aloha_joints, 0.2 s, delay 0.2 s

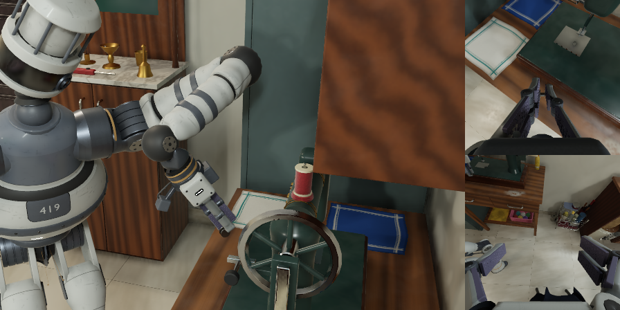R joints 10 87 -110 108 121 102 -19, 321 -367 1057, 51 46 -73, 75 -66 11, 120. L joints 163 44 50 134 -82 -97 154, 334 301 868, 12 55 -83, 98 -19 2, 10. Torso joints 369. Camera 1142 -168 1439, -78 47 -41, 51 86 2
[2.843, 0.772, 0.873, 2.337, -1.431, -1.700, 2.694, 0.08, 0.174, 1.510, -1.911, 1.884, 2.118, 1.782, -0.328, 1.00, 0.369]

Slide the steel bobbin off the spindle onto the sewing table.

[2.776, 0.879, 0.724, 2.461, -1.545, -1.635, 2.881, 0.00, 0.173, 1.511, -1.912, 1.884, 2.117, 1.782, -0.328, 1.00, 0.369]
